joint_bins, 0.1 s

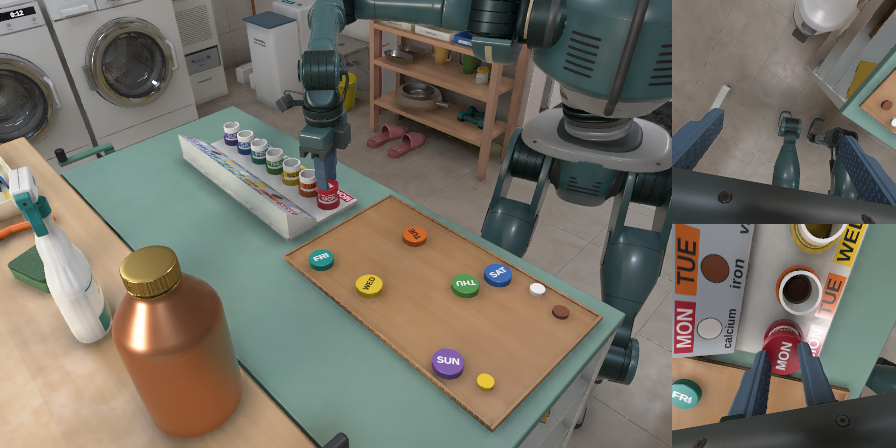R joints 104 91 -109 115 -93 85 -70, 346 -435 69, 0 -1 -100, -100 -8 0, 27. L joints 115 51 -98 101 -72 98 -130, 446 243 234, 0 0 -100, 0 -100 0, 110. Torso joints 332. Base. Camera 1046 -31 596, -69 -38 -62, -45 89 -5

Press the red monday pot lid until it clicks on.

128 128 129 128 129 129 128 62 128 128 128 128 128 128 128 255 128 128 128 128
